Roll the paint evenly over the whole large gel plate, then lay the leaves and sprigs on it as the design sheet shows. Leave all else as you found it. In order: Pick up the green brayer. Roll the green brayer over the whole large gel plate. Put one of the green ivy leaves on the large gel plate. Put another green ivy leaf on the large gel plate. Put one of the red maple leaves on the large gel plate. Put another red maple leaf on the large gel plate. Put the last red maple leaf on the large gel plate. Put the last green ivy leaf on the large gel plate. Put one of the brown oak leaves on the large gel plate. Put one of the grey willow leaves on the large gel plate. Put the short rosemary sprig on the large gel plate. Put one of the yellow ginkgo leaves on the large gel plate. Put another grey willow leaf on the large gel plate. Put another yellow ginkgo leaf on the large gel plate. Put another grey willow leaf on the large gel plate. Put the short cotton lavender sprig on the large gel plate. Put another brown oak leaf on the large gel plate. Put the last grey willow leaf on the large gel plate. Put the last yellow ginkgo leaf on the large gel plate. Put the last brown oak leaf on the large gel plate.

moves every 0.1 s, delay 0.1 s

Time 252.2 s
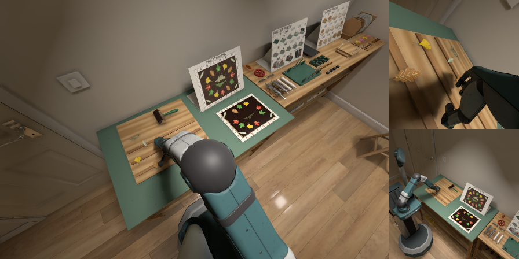C560 R459692329510599510425501567030t516516607i516578608m507544574e510566269 E558560

B461500499
B466500500
B471500500
B477500500
B483500500
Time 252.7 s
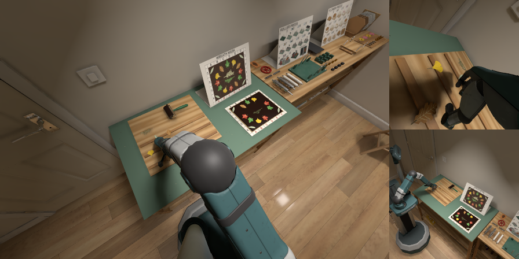C560 R459692329510599510425501567030t516516607i516578608m507544574e509566268 E558560

B490500500
B496500500
hold
hold
hold
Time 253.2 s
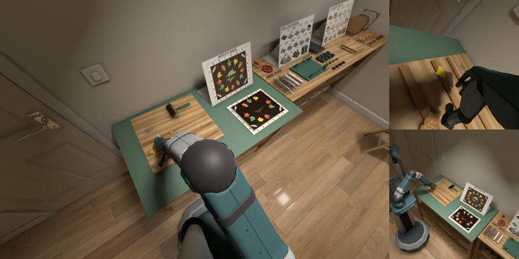C560 R459692329510599510425501567030t516516607i516578608m507544574e507566267 E558560

R492497511499503502500
R482494524497507504500
R472493539495510506500
R464493549494513507500
R460494554494514508500
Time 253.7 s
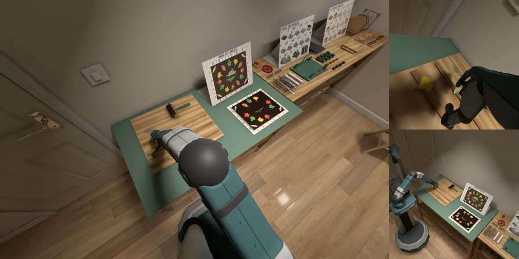C560 R450690340505600504433500574030t516516607i516578608m507544574e506571270 E558560

R461496552494514509500
R468498543496512508500
R477500532497509506500
R488500517499505504500
R496500506
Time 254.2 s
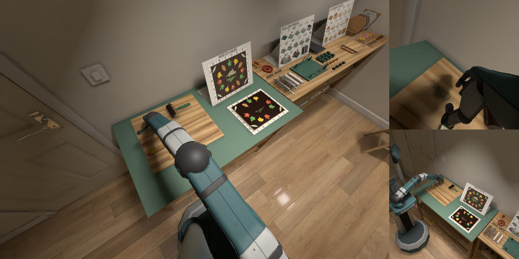C560 R433688362493600495450501587030t516516607i516578608m507544574e501593278 E558560

hold
hold
hold
hold
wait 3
R493506495499501501500
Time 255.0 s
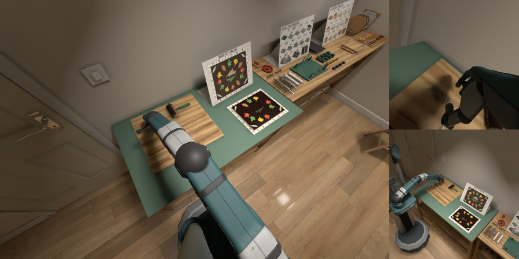C560 R433688363492600496451500587030t516516607i516578608m507544574e500595279 E558560

R486512491498502503500
R487519492
R493521496500501502500
R498519498
R499513499t501503499i501495500
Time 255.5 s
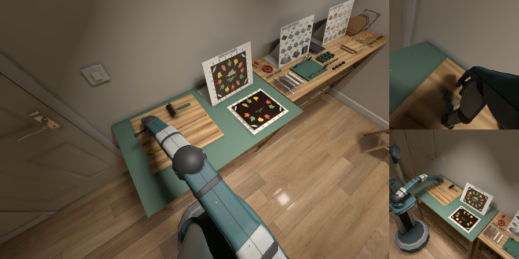C560 R428696360489599494453500588030t516516607i516578608m507544574e498602279 E558560

R500506499500500500500t501504499
Ri501495500
Rt500505500i500495500
R500500500t500504500i500495500
Ri500495500
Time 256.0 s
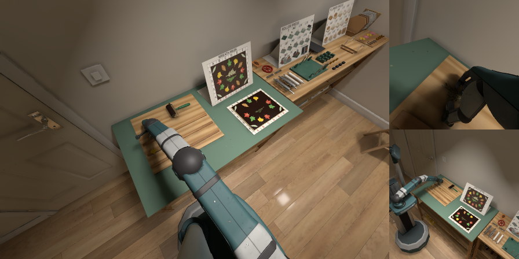C560 R428699360489599494453500588023t516520606i517572608m507544574e498603279 E558560

Rt500501500
R500500500t500499500i500498499m500500499
Rt500500499m500500497
Rt500502499i500496499
Rt500503499m500500497
Rm500500497
hold
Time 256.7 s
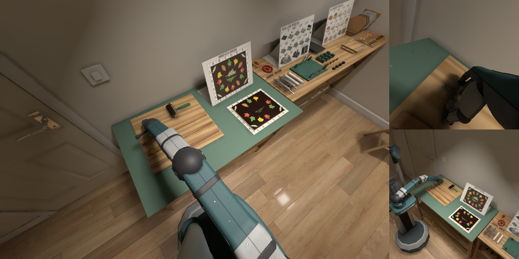C560 R428699360489599494453500588019t517522607i517568608m507544571e498603279 E558560

R500498500
R502488500499502500500
R505477499496505501500
R516478498489514502500
R527486496482524503500
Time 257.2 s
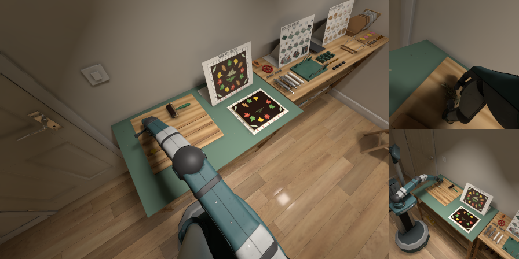C560 R429693359487599491458503590018t517523607i517568608m507544569e499597278 E558560

R532493495478530503500
R533494494478532503500
R534495493480532501500
R534495493481533500500
R534496493481533499500
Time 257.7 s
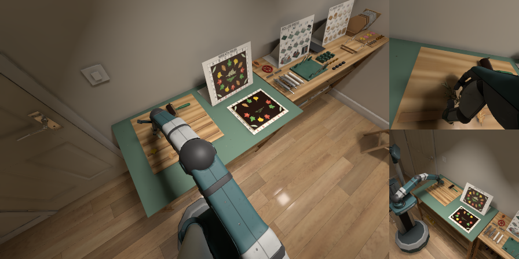C560 R444689356471591469503534594018t517523606i517568608m507544569e504590280 E558560

R534497492482534498500
R534497493483534497500
R533498492484534496500
R533498491485534494500
R532498491485534493500
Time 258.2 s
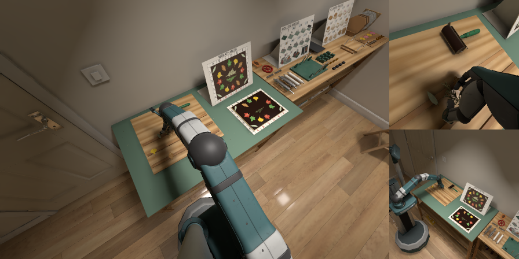C560 R460687352452581466555558561018t517523606i517567608m507544569e510586281 E558560

R532499490486535492500
R532500490487535490500
R531501490487534489500
R531501490488533488500
R530502490488533486500
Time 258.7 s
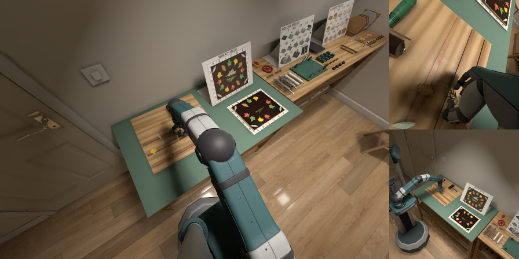C560 R478687347447583481585553495018t517523606i517568608m507544569e516585284 E558560

R530502490489533484500
R529503490490533483500
R529503490490532481500
R528503490490531480500
R526503491491529480500
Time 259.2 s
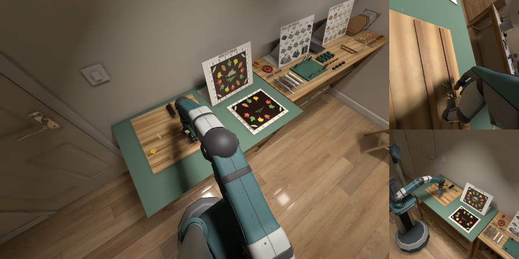C560 R494688343463592491578526443018t517523606i517568608m507544569e519590287 E558560

R521502493494523483500
R516501495495516487500
R508501497497509493500
R502501499499503497500
hold
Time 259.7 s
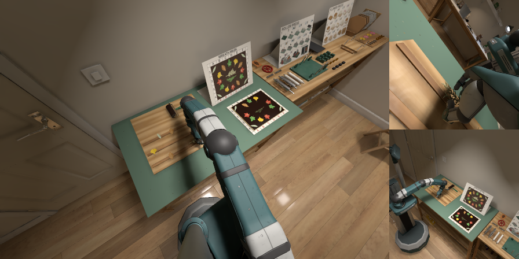C560 R505689339485598490555500416018t517523606i517567608m507544569e521598290 E558560

hold
Ri501496498m500500499
B504500499
B511500500
B520500500
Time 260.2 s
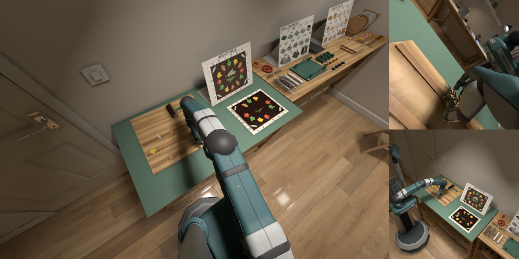C560 R505689339486599490554500416018t517523607i517567608m507544568e521599291 E558560

B529500500
B537500500
B544500501
B550500501
B556500501
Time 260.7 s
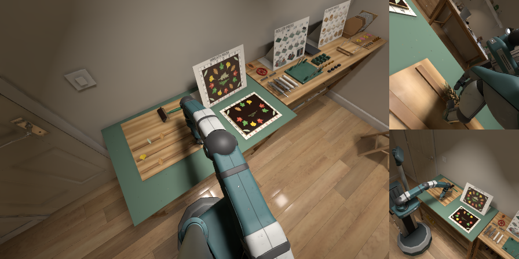C560 R504689339485598490554500416018t517523607i517567608m507544568e519599289 E558560

B562500500
B567500500
B569500500
B572500501
B573500501
